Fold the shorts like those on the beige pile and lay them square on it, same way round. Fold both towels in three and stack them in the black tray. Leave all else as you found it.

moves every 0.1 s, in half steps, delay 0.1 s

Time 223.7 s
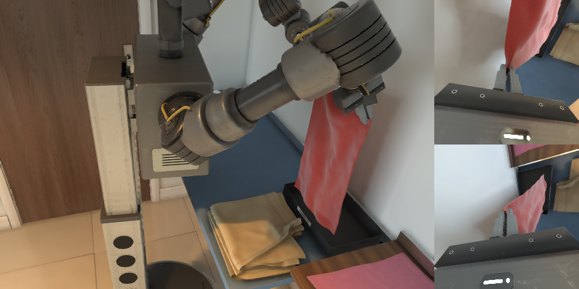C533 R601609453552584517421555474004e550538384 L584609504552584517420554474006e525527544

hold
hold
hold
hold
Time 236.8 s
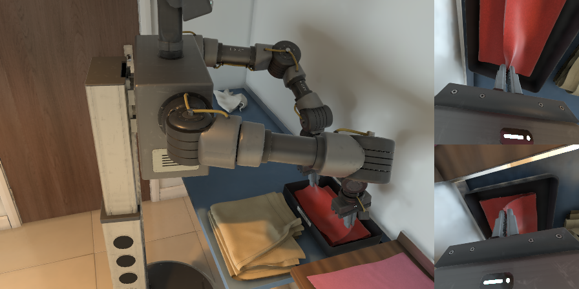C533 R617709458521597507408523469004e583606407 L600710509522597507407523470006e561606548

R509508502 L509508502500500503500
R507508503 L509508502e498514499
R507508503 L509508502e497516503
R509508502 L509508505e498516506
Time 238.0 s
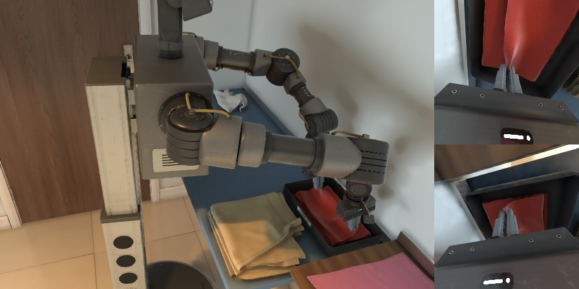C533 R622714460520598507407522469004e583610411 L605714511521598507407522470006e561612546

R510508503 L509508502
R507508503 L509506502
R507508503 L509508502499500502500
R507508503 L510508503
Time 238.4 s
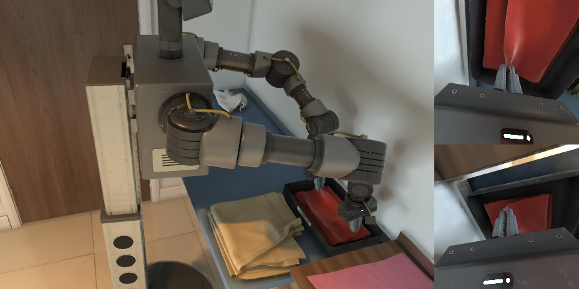C533 R624716461520598507407522469004e583612413 L607716511521598507407522470006e561613545

R507508503 L509508505e498514499
R507508503499500502500 L507508503e497516500
R509506502 L507508503e497516500
R509506502 L510506503e499514494
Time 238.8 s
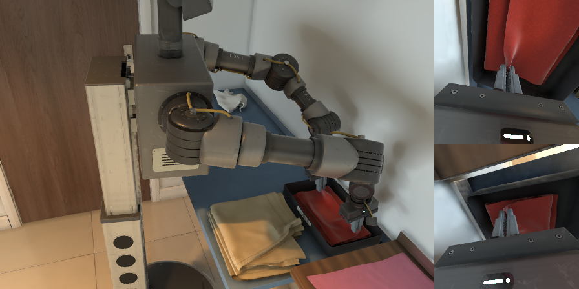C533 R625718461520598507407521469004e583613415 L609718512520598506407521470006e560616545

R509508502 L507508503
R507508503 L509508502
R507508503 L507506503
L506504502
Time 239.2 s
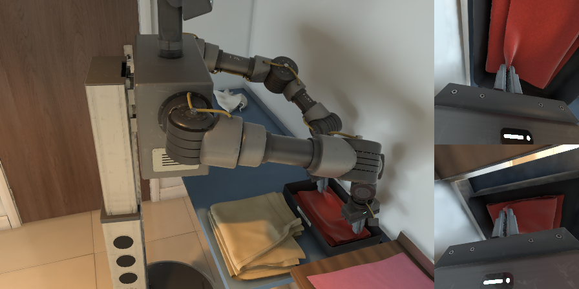C533 R627719462520598507407521469004e583615417 L611719512520598506407521470006e560618544

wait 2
R500498500
hold
R500500500
R500502500 L499500502
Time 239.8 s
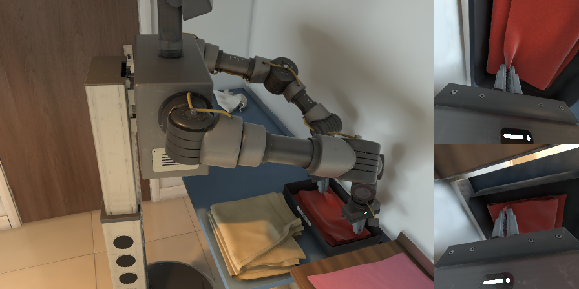C533 R628720462520598507407521469004e583615418 L611720512520598507407521470006e560619544

R500504500499502502500 L499502504499500502500
R500506500 L499504504
R501506498499500504500 L501506506500500503500
R501506498499500504500 L501508506500500503500
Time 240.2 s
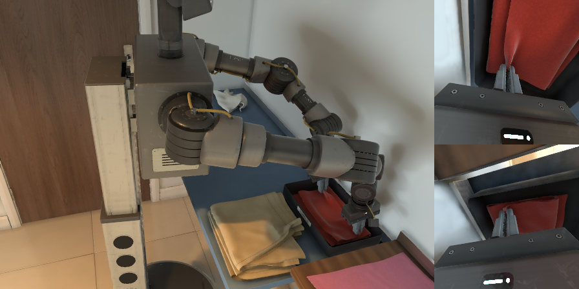C533 R628720462519598506407520470004e582616419 L611720513520598506407520470006e560619544

R501506498 L499506504
L497504503499500502500
L499502502
R500500500
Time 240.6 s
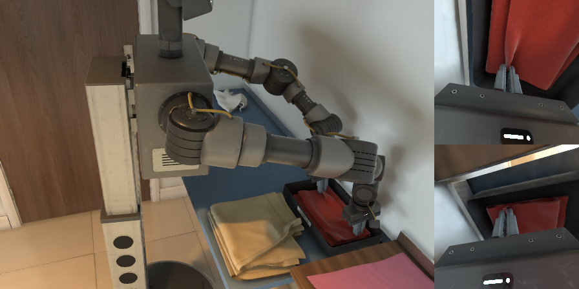C533 R628721462518598506407519470004e582617420 L611721514518598506407519470006e560620544

hold
hold
R502500501499500502510 L502500501
R504498501500500500512 L505498504500500500510
R506498502 L507498503
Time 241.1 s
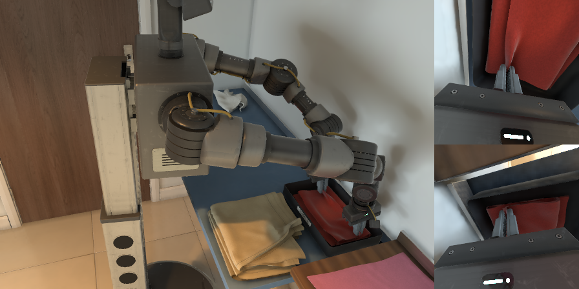C533 R628721462518598506407519470009e582617420 L611722514518598506407519470006e560620544

R507498503500500500508 L507498503500500500518
R507498503 L507498501
R507498503500500500508 L506498502500500500508
R506498502 L506498502
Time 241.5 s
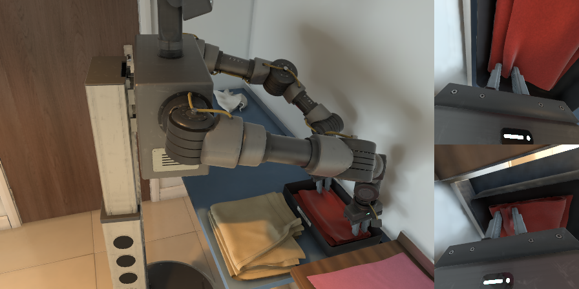C533 R630721462518598506407519470024e582617422 L613721515518598506407519470024e560620543

R506498502 L506498502
R504500501
hold
L500500500
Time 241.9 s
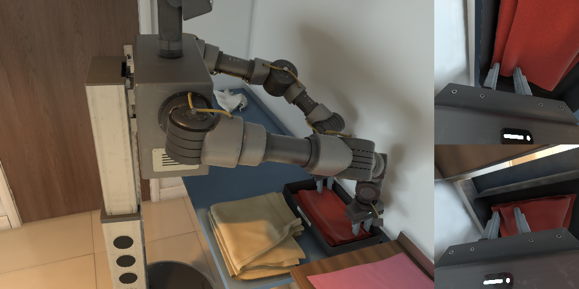C533 R631721463518598506407519470032e582618423 L614721515518598506407519469032e559620542

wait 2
R500492500 L500492500
R498482499 L498484499
R498472499 L498472499
R496464499498500499500 L496466499
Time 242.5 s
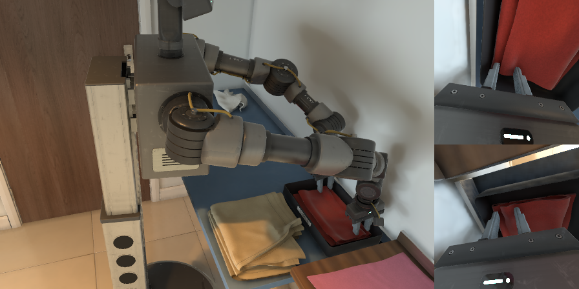C533 R631720463518598506407519470032e582617422 L614720515518598506407519470032e560619543

R493456499 L494456498
R488450498497500503500 L491452498500500503500
R487448494499500504500 L488448496499500504500
R484448495498500506500e503454490 L484448495498500506500
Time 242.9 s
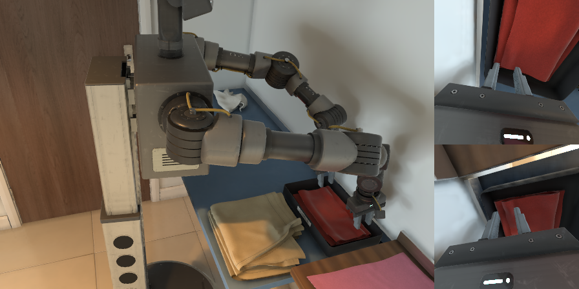C533 R630711462518598505407518470032e583610419 L613712514518598506407519470032e561613546

R479450494498500506500 L479448494498500506500
R477450494498500506500 L475450493498498506500
R474452491498500506500 L474452491498500506500
R472454490498500506500 L474456491499500504500
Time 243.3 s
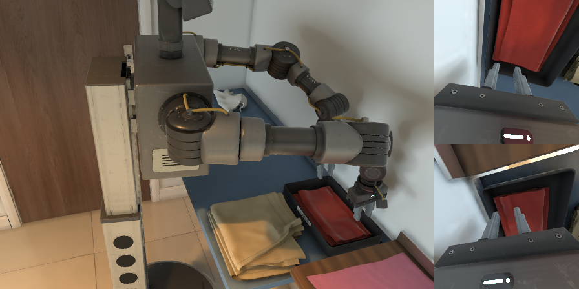C533 R626701461514599504406515469032e584602416 L609701513514599504406515469032e561606550

R474460491499500504500 L474462491501500506500e502466507
R475466493499500504500 L476466491499500504500e499470507
R481476495 L479474494499500504500e499478507
R485484496500500503500 L485484496e499490504
